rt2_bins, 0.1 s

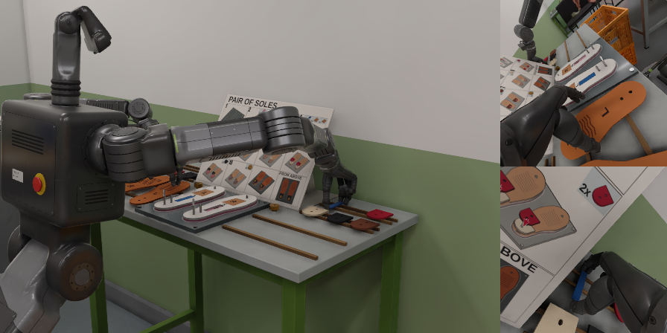R 699 -279 18, -1 0 -100, 100 2 -1, 65, tips 15 6 125, 24 85 125, 6 86 125, -10 40 67, -21 39 60. L 449 186 54, 0 0 -100, -9 100 0, 92, tips 15 7 124, 24 -100 126, 6 -101 125, -10 -40 66, -22 -39 59. Base. Camera -690 -1274 582, 70 67 -26, 69 -72 -1

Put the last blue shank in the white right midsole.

0 128 128 128 128 128 128 98 128 127 128 128 128 128 128 126 128 128 128 128 128 128 128 128 128 128 128 128 128 10 128 128 128 128 128 128 128 128 128 128 128 128 128 128 128 128 128 128
